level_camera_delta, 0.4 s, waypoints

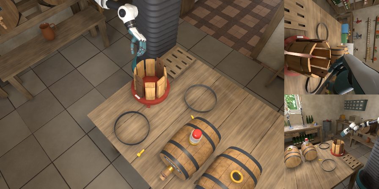R -77 856 804, -29 75 -59, 94 9 -34, 23, tips 15 28 124, 21 66 125, 4 66 125, -13 67 122, -28 69 109. Base. Camera 1909, -4 85 52, 100 5 0

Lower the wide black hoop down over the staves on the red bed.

R500500500500500500499t500500500i500499500m500501500r500500500l500500500 B491456538
